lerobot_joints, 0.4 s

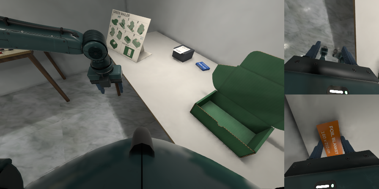R joints 67 74 -79 26 -85 79 -87, 316 -767 22, -4 -4 -100, -62 79 -1, 57. L joints 114 36 -115 114 96 -71 79, 430 129 132, 14 1 -99, 7 -100 0, 70. Torso joints 325. Base. Head 0 49. Camera 108 0 471, 66 0 -75, 0 -100 0
{"right_j1.pos": 66.8, "right_j2.pos": 74.0, "right_j3.pos": -79.3, "right_j4.pos": 25.9, "right_j5.pos": -85.4, "right_j6.pos": 79.1, "right_j7.pos": -87.1, "right_grip.pos": 52, "left_j1.pos": 114.1, "left_j2.pos": 35.8, "left_j3.pos": -114.9, "left_j4.pos": 114.0, "left_j5.pos": 95.8, "left_j6.pos": -71.4, "left_j7.pos": 78.6, "left_grip.pos": 63, "t1.pos": 325.5, "forward.pos": 0.0, "left.pos": 0.0, "turn_left.pos": 0.0, "pan.pos": -0.1, "tilt.pos": 48.7}

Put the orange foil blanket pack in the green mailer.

{"right_j1.pos": 76.2, "right_j2.pos": 77.8, "right_j3.pos": -78.6, "right_j4.pos": 31.5, "right_j5.pos": -92.9, "right_j6.pos": 86.3, "right_j7.pos": -84.6, "right_grip.pos": 46, "left_j1.pos": 114.1, "left_j2.pos": 35.8, "left_j3.pos": -114.9, "left_j4.pos": 114.0, "left_j5.pos": 95.8, "left_j6.pos": -71.4, "left_j7.pos": 78.6, "left_grip.pos": 63, "t1.pos": 325.5, "forward.pos": 0.1, "left.pos": -0.1, "turn_left.pos": 0.0, "pan.pos": -0.1, "tilt.pos": 48.7}
